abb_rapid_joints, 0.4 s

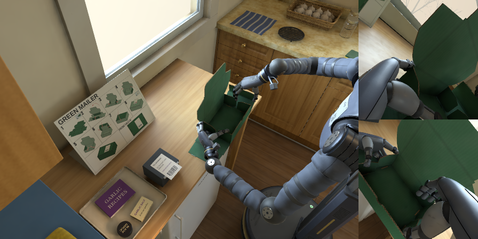R joints 49 32 -56 119 38 -85 40, 490 -56 1037, 0 0 -100, 89 45 0, 70, tips 15 4 125, 21 88 125, 4 89 126, -12 90 122, -27 89 109. L joints 14 30 -28 77 140 -35 -25, 559 113 948, 6 -100 -5, -100 -5 -6, 96, tips 36 28 114, 22 -116 120, 4 -108 125, -10 -40 66, -23 -39 59. Torso joints 797. Base. Camera 210 882 1957, 38 -53 -76, -81 -58 0
T_ROB_R: MoveAbsJ [49.2,31.9,-55.9,119.3,38.1,-85.2,40.5], vmax, fine, tool0;
T_ROB_R: g_MoveTo 70.0;
T_ROB_R: Set_thumb [15.1,3.8,124.6];
T_ROB_R: Set_index [20.7,88.3,125.2];
T_ROB_R: Set_middle [4.3,89.1,125.5];
T_ROB_R: Set_ring [-12.5,89.6,121.7];
T_ROB_R: Set_little [-27.2,88.8,109.3];
T_ROB_L: MoveAbsJ [13.8,29.5,-28.1,76.6,140.3,-34.7,-25.5], vmax, fine, tool0;
T_ROB_L: g_MoveTo 96.0;
T_ROB_L: Set_thumb [36.5,27.6,114.5];
T_ROB_L: Set_index [21.6,-115.7,119.9];
T_ROB_L: Set_middle [4.1,-107.7,125.1];
T_ROB_L: Set_ring [-9.9,-40.1,66.0];
T_ROB_L: Set_little [-22.6,-38.7,59.5];
Set_torso [796.7];
Set_base [0.0,0.0,0.0];

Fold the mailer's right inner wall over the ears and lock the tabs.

T_ROB_R: MoveAbsJ [51.5,42.6,-48.2,111.2,66.8,-66.9,2.3], vmax, fine, tool0;
T_ROB_R: g_MoveTo 54.6;
T_ROB_R: Set_thumb [15.1,11.8,124.5];
T_ROB_R: Set_index [20.7,80.9,125.2];
T_ROB_R: Set_middle [4.3,81.5,125.5];
T_ROB_R: Set_ring [-12.5,81.1,121.7];
T_ROB_R: Set_little [-27.2,83.7,109.4];
T_ROB_L: MoveAbsJ [13.6,27.6,-26.6,73.6,140.4,-37.4,-29.5], vmax, fine, tool0;
T_ROB_L: Set_thumb [9.1,29.2,114.2];
T_ROB_L: Set_index [19.1,-121.9,115.8];
T_ROB_L: Set_middle [3.9,-107.9,125.5];
T_ROB_L: Set_ring [-9.7,-40.2,66.4];
T_ROB_L: Set_little [-22.4,-38.8,60.0];
Set_torso [795.8];
